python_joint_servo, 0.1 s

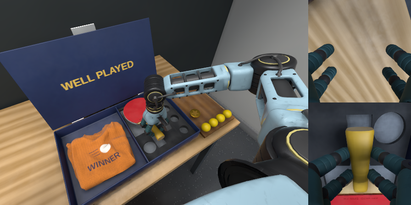R joints 77 60 -96 119 -104 79 150, 397 -215 868, 0 0 -100, -1 100 0, 23, tips 18 -19 130, 19 20 131, -19 18 131, -19 -16 131. L joints 84 75 -80 123 91 -94 18, 396 286 991, 0 0 -100, -87 50 0, 69, tips 19 43 131, 19 -42 131, -19 -43 131, -19 43 131. Torso joints 706. Base. Head -32 49. Camera 120 -41 1403, 56 -35 -75, -52 -85 0
right.servo_j([1.347, 1.050, -1.668, 2.079, -1.814, 1.377, 2.622])
right.gripper.move(0.023)
right.move_thumb(0.018, -0.019, 0.130)
right.move_index(0.019, 0.020, 0.131)
right.move_middle(-0.019, 0.018, 0.131)
right.move_ring(-0.019, -0.016, 0.131)
left.servo_j([1.467, 1.304, -1.398, 2.142, 1.589, -1.644, 0.315])
left.gripper.move(0.069)
left.move_thumb(0.019, 0.043, 0.131)
left.move_index(0.019, -0.042, 0.131)
left.move_middle(-0.019, -0.043, 0.131)
left.move_ring(-0.019, 0.043, 0.131)
torso.move(0.706)
base.move(0.000, 0.000, 0.000)
head.move(-0.551, 0.851)

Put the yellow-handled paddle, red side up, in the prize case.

right.servo_j([1.340, 1.046, -1.686, 2.077, -1.836, 1.353, 2.630])
right.gripper.move(0.008)
right.move_thumb(0.018, 0.006, 0.118)
right.move_index(0.019, -0.021, 0.104)
right.move_middle(-0.019, -0.022, 0.104)
right.move_ring(-0.019, 0.025, 0.102)
left.servo_j([1.468, 1.304, -1.397, 2.142, 1.590, -1.645, 0.315])
left.move_index(0.019, -0.043, 0.131)
head.move(-0.548, 0.850)
